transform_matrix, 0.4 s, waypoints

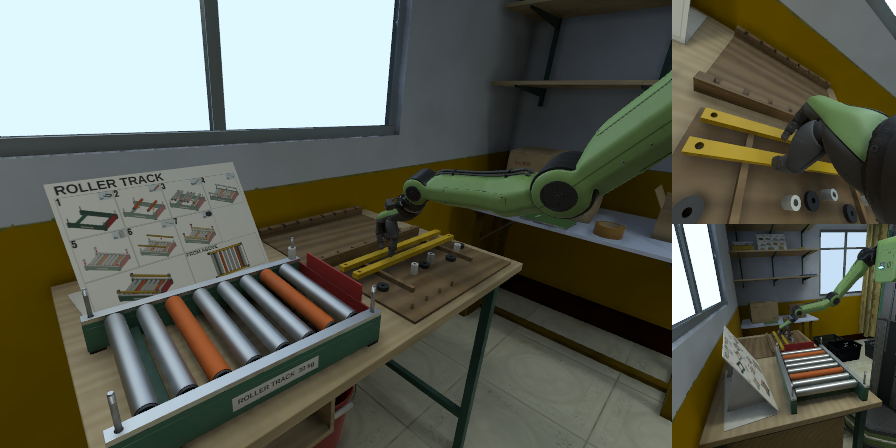R 621 -391 68, 0 0 -100, 84 -54 0, 18, tips 15 24 125, 15 70 126, 6 44 74, -10 40 66. Base. Camera 249 406 445, 53 -78 -34, -82 -57 4
matrix: 0.538 0.843 0.001 0.621 0.843 -0.538 -0.003 -0.391 -0.002 0.002 -1.000 0.068; gripper: 0.018; thumb: 0.015 0.024 0.125; index: 0.015 0.070 0.126; middle: 0.006 0.044 0.074; ring: -0.010 0.040 0.066
base: 0.000 0.000 0.000

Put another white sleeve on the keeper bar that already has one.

matrix: 0.538 0.843 -0.002 0.624 0.843 -0.538 -0.003 -0.390 -0.004 0.000 -1.000 0.067; index: 0.015 0.069 0.125; ring: -0.010 0.040 0.065
base: -0.062 0.001 -0.049
